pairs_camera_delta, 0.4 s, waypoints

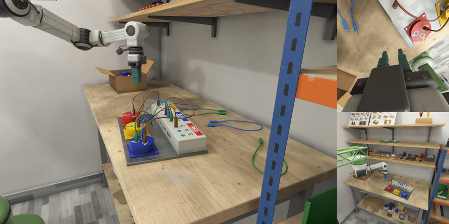R -149 -152 1077, 0 94 33, -20 32 -93, 30. Base. Camera 387, -1 -94 -33

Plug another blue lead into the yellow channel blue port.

position x=+0 y=+0 z=+0 | base forward=+33 left=-29 turn_left=+0.0
